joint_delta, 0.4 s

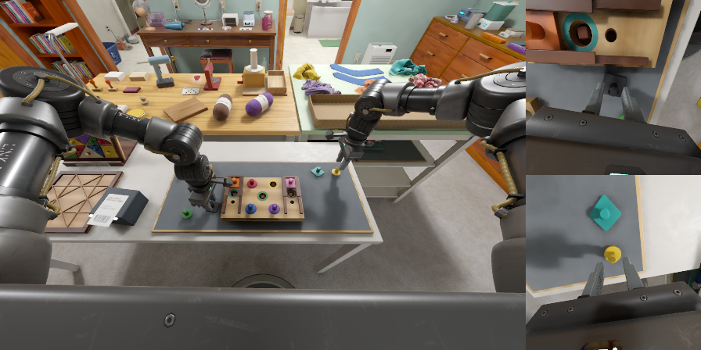R joints 99 29 -124 79 -63 13 50, 598 -311 78, 0 0 -100, 100 1 0, 33. L joints 96 26 -121 119 -63 -9 79, 427 197 44, 0 0 -100, -98 18 0, 31. Torso joints 695. Base. Head 1 53. Camera 124 1 622, 60 1 -80, 2 -100 0

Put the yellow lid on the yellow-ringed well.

R499500500500501500500500 L504500499502500503502478 B500500500
